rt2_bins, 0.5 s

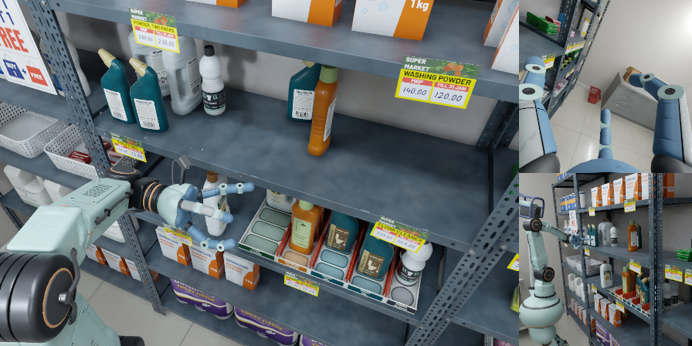R 256 -151 514, 5 -100 -1, -100 -5 -2, 107, tips 0 -95 141, 40 24 147, -37 22 147. Base. Camera -135 -384 1071, 66 30 -69, 41 -91 0

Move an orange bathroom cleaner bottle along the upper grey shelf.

0 128 128 128 128 128 128 62 128 128 128 128 128 128 128 128 128 149 182 128
